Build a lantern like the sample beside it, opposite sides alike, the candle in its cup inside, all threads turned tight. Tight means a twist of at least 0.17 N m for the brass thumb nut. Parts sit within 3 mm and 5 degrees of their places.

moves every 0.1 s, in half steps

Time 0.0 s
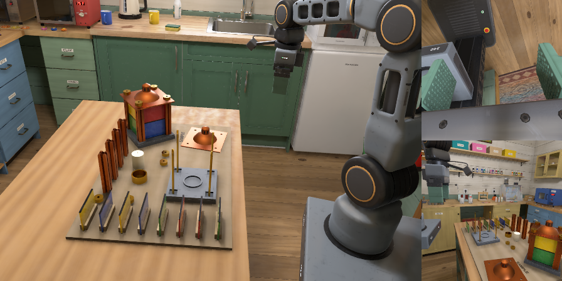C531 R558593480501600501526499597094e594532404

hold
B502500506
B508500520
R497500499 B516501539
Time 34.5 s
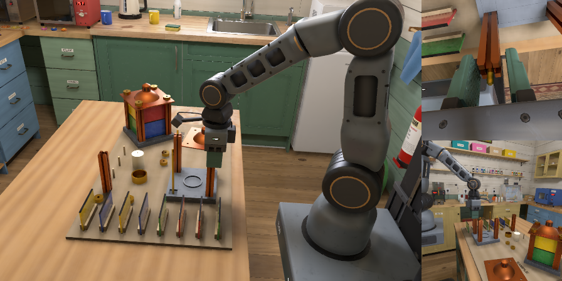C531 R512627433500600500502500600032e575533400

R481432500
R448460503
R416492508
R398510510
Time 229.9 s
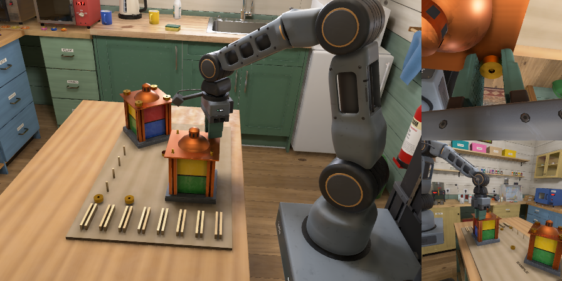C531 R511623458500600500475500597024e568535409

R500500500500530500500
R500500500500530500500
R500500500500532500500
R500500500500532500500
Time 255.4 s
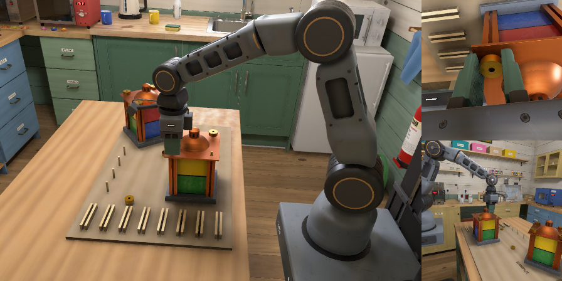C531 R485622434500600501508499600024e557538406

R500500500500614500500
R500500500500616500500
R500500500500614500500
R500500500500616500500
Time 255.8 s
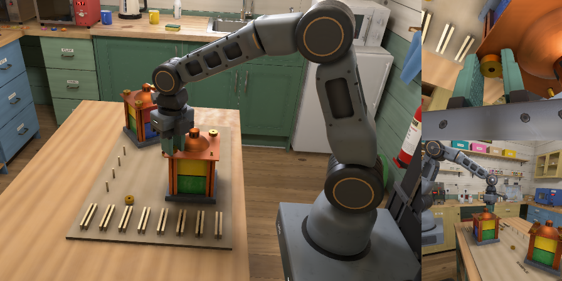C531 R485622434500600501575499567024e557538406

R500500500500616500500
R500500500500616500500
R500500500500616500500
R500500500500618500500
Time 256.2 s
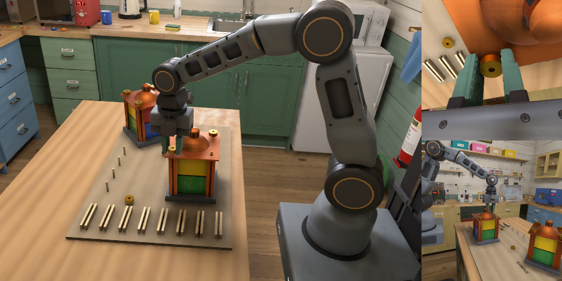C531 R485622434500600501599500486024e556538406

R500500500500616500500
R500500500501614502500
R500500500501614502500
R500500500500616500500
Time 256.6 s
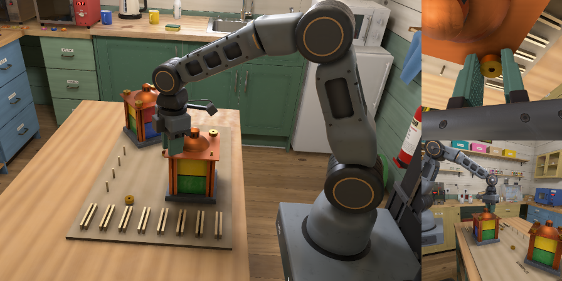C531 R485622434500600501542501409024e556538406

R500500500500608500500
R500500500500566500500
R500500500500524500500
hold
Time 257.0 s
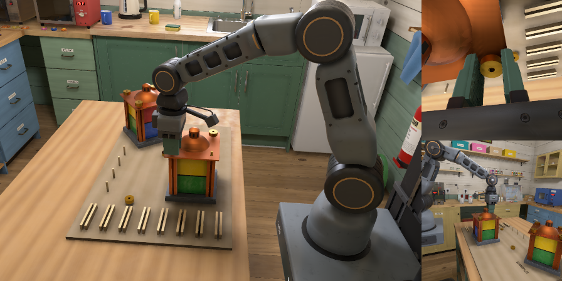C531 R485622434500600501491501400024e556538406

hold
R500500500500500500510
R500500500500500500505
hold
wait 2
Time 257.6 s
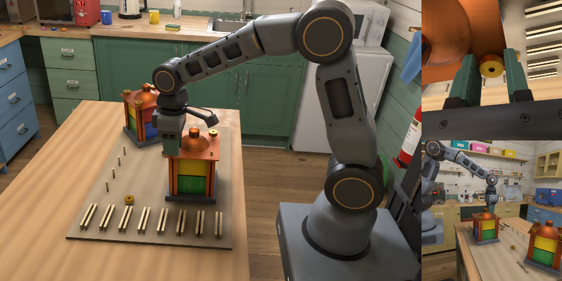C531 R485622434500600501491501400028e556538406

hold
R500500500500492500500
R500500500500450500500
R500500500500408500500
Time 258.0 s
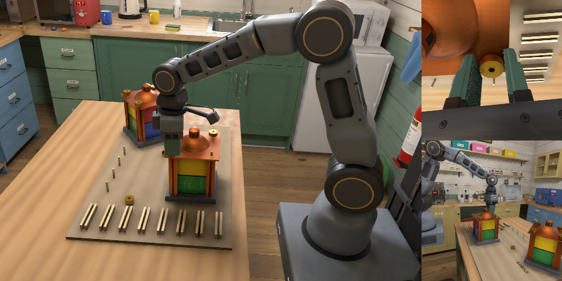C531 R485622434500600501517501401029e556538406

R500500500500390500500
R500500500500384500500
R500500500500384500500
R500500500500386500500
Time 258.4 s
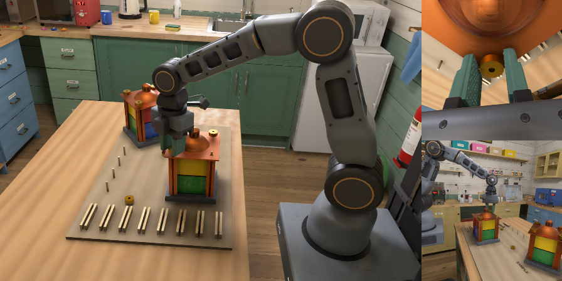C531 R485622434500600501586501450029e556538406

R501500502500386500500
R501500502500384500500
R500500500500384500500
R500500500500384500500
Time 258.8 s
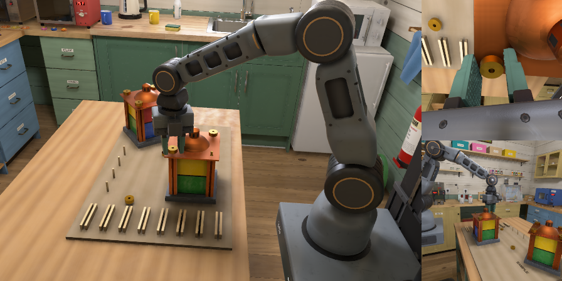C531 R485622435499600501594500535029e557538406

R500498500500386500500
R500498500500384500500
R500500500500384500500
R500500500500384500500
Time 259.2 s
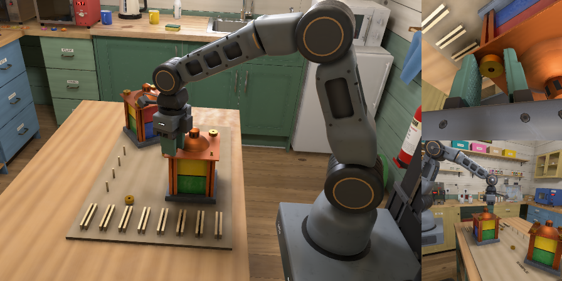C531 R485622435499600501533500594029e557538406

R500500500502386499500
R500500500502384499500
R500500500500382500500
R500500500500386500500
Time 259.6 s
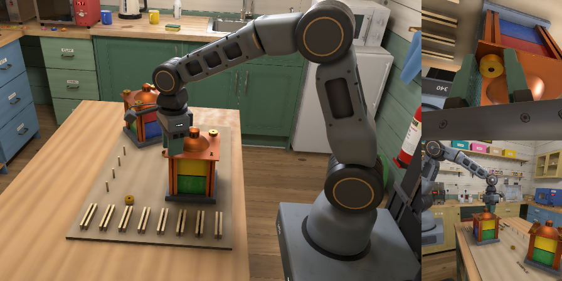C531 R485622435500600501448499586029e557538406

R500500500500386500500
R500500500500384500500
R500500500500386500500
R500500500500384500500
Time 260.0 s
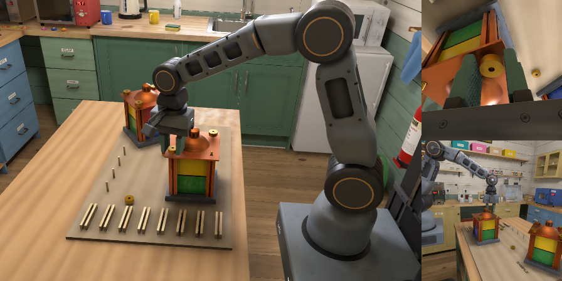C531 R485622435500600501401499515029e557538406

R500500500500384500500
R500500500500386500500
R500500500500384500500
R500500500500394500472
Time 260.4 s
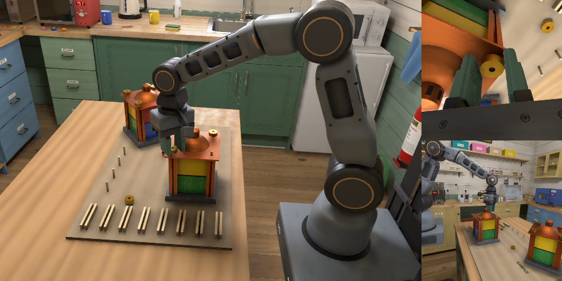C531 R485622434500600501425500434029e556538406

R500500500500434500500
R500500500500476500500
hold
R500500500500508500500
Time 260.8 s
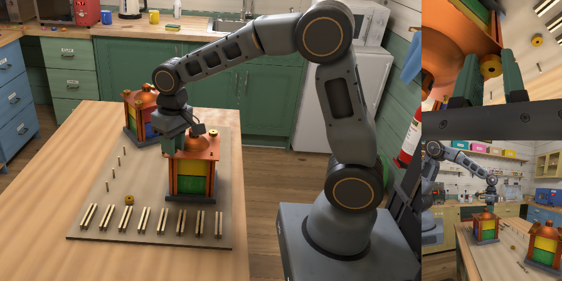C531 R485622434500600501439500421024e556538406

R500500500500550500500
R500500500500592500500
R500500500500612500500
R500500500500614500500
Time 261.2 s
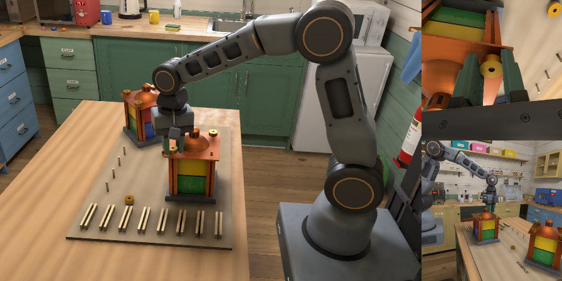C531 R485622434500600501403500477024e556538406

R500500500500614500500
R500500500500616500500
R500500500500616500500
R500500500500616500500
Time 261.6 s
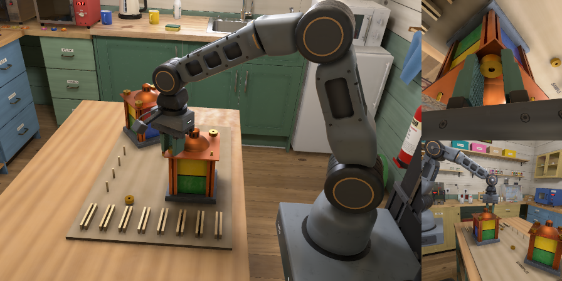C531 R485622434500600501414499551024e557538406

R500500500500616500500
R500500500500616500500
R500500500500616500500
R498500501500614500500
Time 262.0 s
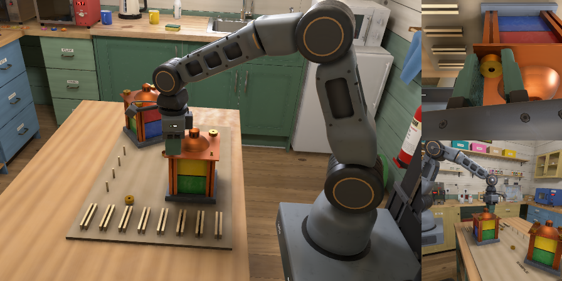C531 R485622434500600501496499600024e557538406

R498500501500616500500
R498500501500618500500
R498500501500616500500
R498500501500614500500
